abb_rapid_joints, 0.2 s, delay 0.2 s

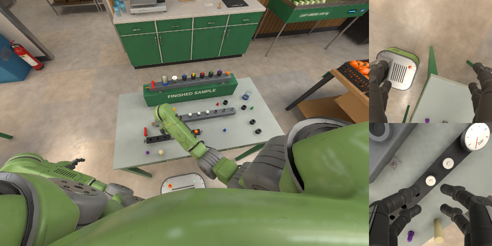R joints -34 -5 37 75 129 135 -62, 419 28 904, 0 -1 -100, -70 -71 0, 31, tips 18 -24 147, 18 23 147, -18 24 147, -18 -24 147. L joints 61 -28 61 81 117 151 -104, 248 492 968, 0 0 -100, 94 33 0, 126, tips 18 74 147, 18 -74 147, -18 -74 147, -18 74 147. Torso joints 811. Base. Head -10 62. Camera 95 -9 1639, 46 -9 -88, -18 -98 0
T_ROB_R: MoveAbsJ [-33.8,-5.2,36.6,74.7,129.3,135.0,-62.1], vmax, fine, tool0;
T_ROB_R: g_MoveTo 30.9;
T_ROB_R: Set_thumb [18.4,-23.6,146.9];
T_ROB_R: Set_index [18.4,23.3,146.6];
T_ROB_R: Set_middle [-18.4,23.8,146.8];
T_ROB_R: Set_ring [-18.4,-23.7,146.6];
T_ROB_L: MoveAbsJ [60.5,-28.0,61.4,80.8,117.4,151.2,-103.7], vmax, fine, tool0;
T_ROB_L: g_MoveTo 126.1;
T_ROB_L: Set_thumb [18.4,74.0,146.6];
T_ROB_L: Set_index [18.4,-74.1,146.5];
T_ROB_L: Set_middle [-18.4,-74.1,146.5];
T_ROB_L: Set_ring [-18.4,74.1,146.5];
Set_torso [811.3];
Set_base [0.0,0.0,0.0];
Set_head [-10.3,61.9];

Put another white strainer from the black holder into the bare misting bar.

T_ROB_R: MoveAbsJ [-33.8,-5.0,35.6,74.9,130.4,133.8,-60.8], vmax, fine, tool0;
T_ROB_R: g_MoveTo 31.1;
T_ROB_R: Set_thumb [18.4,-22.8,146.9];
T_ROB_R: Set_index [18.4,23.6,147.0];
T_ROB_R: Set_middle [-18.4,23.9,146.7];
T_ROB_R: Set_ring [-18.4,-23.8,146.5];
T_ROB_L: MoveAbsJ [60.6,-28.0,61.4,80.8,117.4,151.2,-103.8], vmax, fine, tool0;
Set_head [-10.4,61.8];
